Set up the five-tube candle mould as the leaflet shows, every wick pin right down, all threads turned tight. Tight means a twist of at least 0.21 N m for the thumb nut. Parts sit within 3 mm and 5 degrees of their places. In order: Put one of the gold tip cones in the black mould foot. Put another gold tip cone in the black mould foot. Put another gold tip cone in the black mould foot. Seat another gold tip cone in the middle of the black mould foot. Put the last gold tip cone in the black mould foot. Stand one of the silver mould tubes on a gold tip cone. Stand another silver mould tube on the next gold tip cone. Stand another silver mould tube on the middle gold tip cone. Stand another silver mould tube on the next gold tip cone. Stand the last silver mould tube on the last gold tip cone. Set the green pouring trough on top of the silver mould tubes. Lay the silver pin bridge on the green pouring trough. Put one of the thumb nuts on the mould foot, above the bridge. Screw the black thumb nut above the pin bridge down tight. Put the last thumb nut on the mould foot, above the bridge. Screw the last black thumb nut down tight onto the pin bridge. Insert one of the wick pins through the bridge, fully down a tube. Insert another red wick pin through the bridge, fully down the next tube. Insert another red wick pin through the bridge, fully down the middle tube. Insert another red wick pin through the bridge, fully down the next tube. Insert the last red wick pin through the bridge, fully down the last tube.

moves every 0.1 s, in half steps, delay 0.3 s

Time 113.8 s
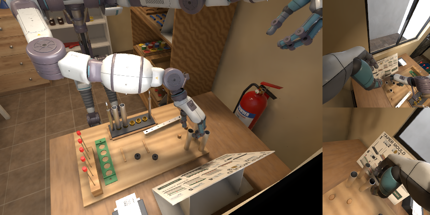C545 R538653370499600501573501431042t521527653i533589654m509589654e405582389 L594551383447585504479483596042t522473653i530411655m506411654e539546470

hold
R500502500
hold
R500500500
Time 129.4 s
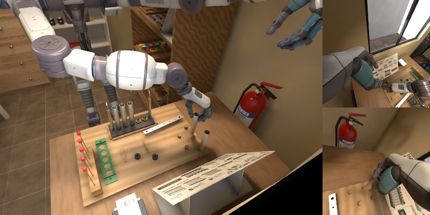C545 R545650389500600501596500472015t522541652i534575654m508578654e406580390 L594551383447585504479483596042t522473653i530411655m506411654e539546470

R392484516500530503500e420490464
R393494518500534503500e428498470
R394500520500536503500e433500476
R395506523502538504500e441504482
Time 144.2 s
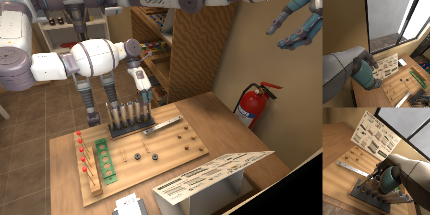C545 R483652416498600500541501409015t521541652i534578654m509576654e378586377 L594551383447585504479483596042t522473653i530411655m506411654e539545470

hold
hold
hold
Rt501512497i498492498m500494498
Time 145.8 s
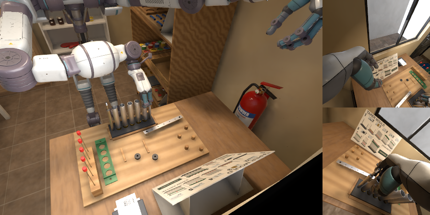C545 R483654416498600500541501409034t521532653i534587655m509586654e378587378 L594551383447585504479483596042t522473653i530411655m506411654e539545470

hold
hold
hold
hold
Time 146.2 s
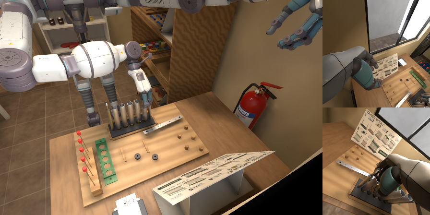C545 R483654416498600500541501409033t521531653i534585655m509585654e378587378 L594551383447585504479483596042t522473653i530411655m506411654e539545470

hold
hold
hold
R500482500e502484497
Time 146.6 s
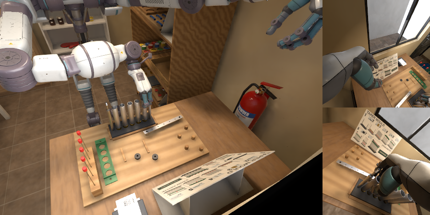C545 R483654416498600500541501409033t521531653i534585655m509585654e378587378 L594551383447585504479483596042t522473653i530411655m506411654e539545470

R498462499500498500500t500501500i500498500m500498500e502472494
R499446494500490500500t500504500i500495500m500495500e490462487
R496442489503480502500e475460483
R491444476505472504500t500504500i500496500m500496500e454456478
R486450456508468503500t501507498i499496499m500497499e434456475
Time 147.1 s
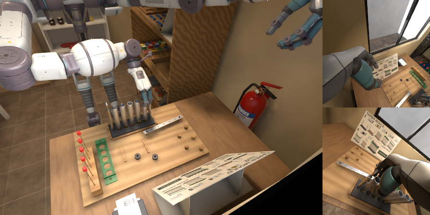C545 R483651416498600500542501409033t521531653i534585655m509585654e378584377 L594551383447585504479483596042t522473653i530411655m506411654e539545470

R476464436508466503500t500499500i500499500m500499500e417462474
R469476418508466503500t500502500i500499500m500499500e405470475
R468490410508466503500t501509498i500495499m500495498e405478480
R467504409506464505500t500500501i500501500m500501500
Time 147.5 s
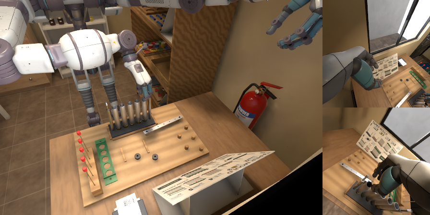C545 R481639411496600502558504418022t522537653i534579654m509579654e369575373 L594551383447585504479483596042t522473653i530411655m506411654e539545470

R468518413506464505500m500502501
R472526418505466504500i500503501
R474536425505466504500
R475544431505464504500t500499500
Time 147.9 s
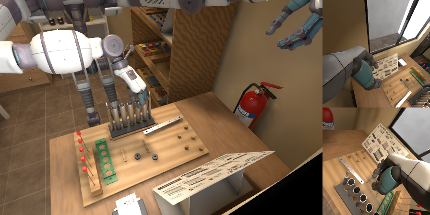C545 R475637394491600505576510436013t522542652i533576654m509576653e351570369 L594551383447585504479483596042t522473653i530411655m506411654e539546470

R475548433505464504500
R477550435504466505500e480508503
R479552439502466504500e490510503
R479552441501466506500
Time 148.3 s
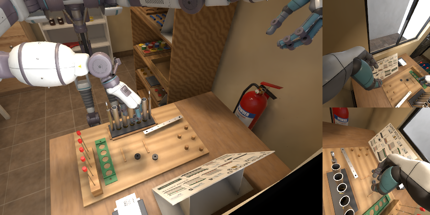C545 R469644378487599505590514459022t521537654i534579655m509579655e340571368 L594551383447585504479483596042t522473653i530411655m506411654e539546470

R479556446501466506500
R479554449501464506500
R479554449501464506500
R478554450501466506500
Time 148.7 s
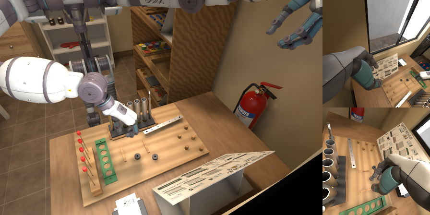C545 R464654365482598503597519483022t521537653i534579655m509579655e338574369 L594551383447585504479483596042t522473653i530411655m506411654e539545470

R478556453501466506500
R480556454498464506500
R480560454498464506500e528528506
R481558455498466506500e532526507
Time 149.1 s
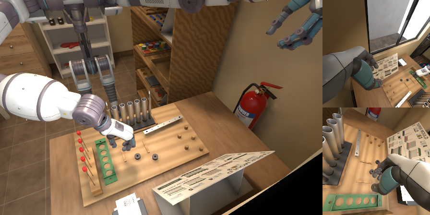C545 R460666354478597499597522508022t521537653i534579655m509579655e340580370 L594551383447585504479483596042t522473653i530411655m506411654e539545470

R482550464498472506500e527524508
R489538474498480503500e522520507
R493522487499490502500
hold
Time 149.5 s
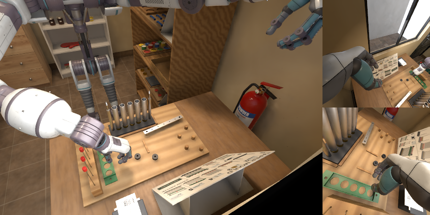C545 R455678344475597492591526533022t521537653i534579655m509579655e345587371 L594551383447585504479483596042t522473653i530411655m506411654e539546470

hold
hold
R497506510497500500500
R494512518
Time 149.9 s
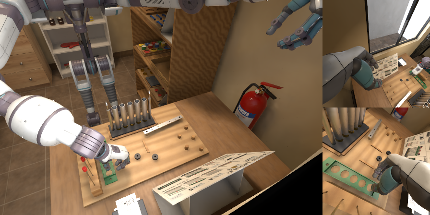C545 R453684340475596490587527541022t521537653i534579655m509579655e348590372 L594551383447585504479483596042t522473653i530411655m506411654e539546470

R493518515
R495522506
R498524503
R500524503
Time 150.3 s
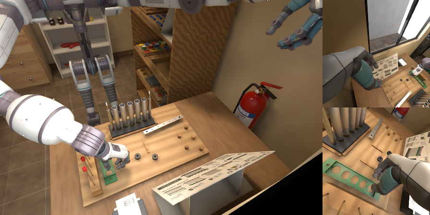C545 R453685342475596488587528541022t521537653i534579655m509579655e347590372 L594551383447585504479482596042t522473653i530411655m506411654e539546470

R500516500
hold
hold
Rt500503500i500499500m500498500
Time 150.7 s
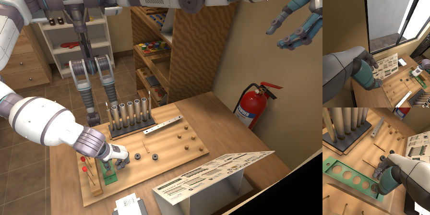C545 R452689343475596488587528541022t521537653i534579655m509579655e347593373 L594551383447585504479483596042t522473653i530411655m506411654e539546470

Rt500506500i500496500m500494500
hold
Rt500505500i500496501m500494500
Rt500505500i500496501m500494500
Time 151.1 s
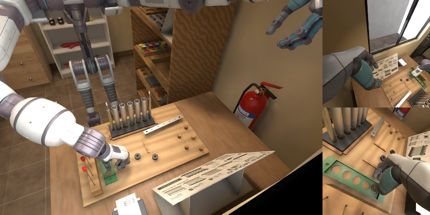C545 R452690343475596488587528541021t521537653i533578654m509579655e347594373 L594551383447585504479483596042t522473653i530411655m506411654e539546470

Rt500505500i500496500m500494500
Rt500505500i500494500m500494500
Rt500505500i500494500m500495500
Rt500503499i500499500m500498499
